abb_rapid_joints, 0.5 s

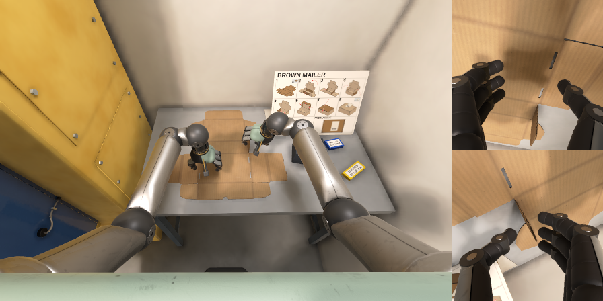R joints 30 9 -15 69 -50 -58 -12, 684 -117 938, 39 24 -89, 19 92 33, 30, tips 0 -25 145, 23 22 146, 0 22 146, -23 22 146. L joints 26 -2 -10 70 -71 -85 -2, 574 80 909, 12 -6 -99, -12 99 -7, 75, tips 0 52 145, 23 -41 147, 0 -40 147, -23 -40 147. Torso joints 926. Base. Head 0 54. Camera 129 0 1642, 58 0 -82, 0 -100 0
T_ROB_R: MoveAbsJ [29.9,9.0,-15.1,68.7,-49.5,-58.3,-11.7], vmax, fine, tool0;
T_ROB_R: g_MoveTo 29.6;
T_ROB_R: Set_thumb [0.0,-24.8,145.3];
T_ROB_R: Set_index [23.0,22.5,146.3];
T_ROB_R: Set_middle [0.0,22.5,146.3];
T_ROB_R: Set_ring [-23.0,22.5,146.3];
T_ROB_L: MoveAbsJ [25.9,-2.0,-9.9,70.3,-70.7,-85.2,-1.9], vmax, fine, tool0;
T_ROB_L: g_MoveTo 74.9;
T_ROB_L: Set_thumb [0.0,52.2,145.0];
T_ROB_L: Set_index [23.0,-40.6,146.6];
T_ROB_L: Set_middle [0.0,-40.3,146.6];
T_ROB_L: Set_ring [-23.0,-40.0,146.7];
Set_torso [926.1];
Set_base [0.0,0.0,0.0];
Set_head [-0.1,54.4];

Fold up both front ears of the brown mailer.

T_ROB_R: MoveAbsJ [21.9,11.1,-12.4,81.9,-55.7,-64.0,-6.2], vmax, fine, tool0;
T_ROB_R: Set_thumb [0.0,-25.2,145.1];
T_ROB_R: Set_index [23.0,22.8,146.4];
T_ROB_R: Set_middle [0.0,22.8,146.4];
T_ROB_R: Set_ring [-23.0,22.8,146.4];
T_ROB_L: MoveAbsJ [15.2,1.4,-6.2,86.7,-70.9,-81.4,-1.3], vmax, fine, tool0;
T_ROB_L: g_MoveTo 44.4;
T_ROB_L: Set_thumb [0.0,34.1,144.9];
T_ROB_L: Set_index [23.0,-25.2,146.6];
T_ROB_L: Set_middle [0.0,-25.0,146.6];
T_ROB_L: Set_ring [-23.0,-24.6,146.7];
Set_torso [927.1];
Set_head [-0.2,54.4];
